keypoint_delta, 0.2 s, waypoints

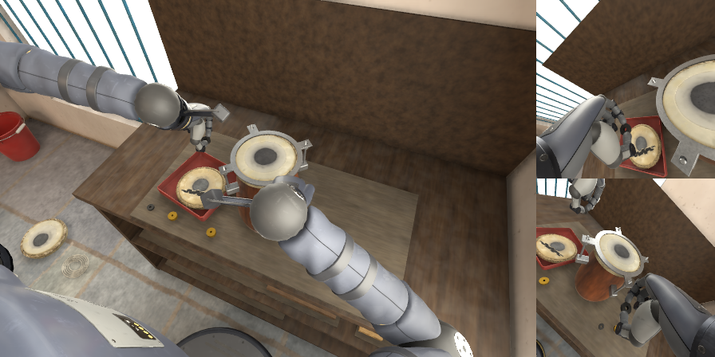R 7 517 295, 1 100 1, 20 -1 98, 8, tips 17 30 107, 18 62 108, 6 44 68, -10 41 60, -22 41 55. L -171 508 496, 0 100 0, -13 0 -99, 7, tips 18 -30 107, 18 -62 108, 6 -44 67, -10 -42 59, -22 -41 53. Base. Camera 789, -3 80 60, 100 4 0

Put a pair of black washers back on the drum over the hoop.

R501470525502499502499499494t500501499i500497499m500500500r500499499l501499500 L552485527499501506504501496t500499498i500503499m500500500r500500500l501501501 B500500500
